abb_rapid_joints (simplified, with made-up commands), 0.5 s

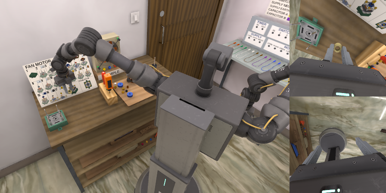R joints 127 16 -133 144 -43 0 -156, 342 -180 914, 0 0 -100, 0 -100 0, 110. L joints 36 141 -110 85 -31 44 -43, -137 764 990, 1 0 -100, 100 -8 1, 25. Torso joints 675. Base. Camera -587 -133 1762, 61 42 -67, 58 -81 2
T_ROB_R: MoveAbsJ [127.4,15.5,-133.5,143.6,-43.3,0.0,-156.2], v10, fine, tool0;
T_ROB_R: g_MoveTo 110.0;
T_ROB_L: MoveAbsJ [35.6,140.7,-109.7,84.6,-30.8,43.8,-43.4], v10, fine, tool0;
T_ROB_L: g_MoveTo 25.1;
Set_torso [675.0];
Set_base [0.0,0.0,0.0];

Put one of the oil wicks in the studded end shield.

T_ROB_R: MoveAbsJ [127.5,15.4,-133.4,143.6,-43.3,0.1,-156.1], v10, fine, tool0;
T_ROB_L: MoveAbsJ [43.4,140.4,-128.0,73.2,-23.3,49.6,-63.6], v300, fine, tool0;
T_ROB_L: g_MoveTo 22.4;
Set_base [-0.3,0.0,0.0];
